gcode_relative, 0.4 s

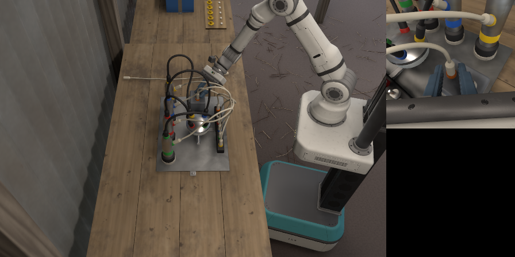R 613 43 941, 45 71 -54, 84 -55 -2, 24. Base. Camera 332 1122 2057, 18 -61 -77, -96 -28 0

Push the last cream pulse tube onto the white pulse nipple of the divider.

G91 G1 X-30.3 Y-33.6 Z38.9 A-7.4 B7.7 C-2.3 S31.6
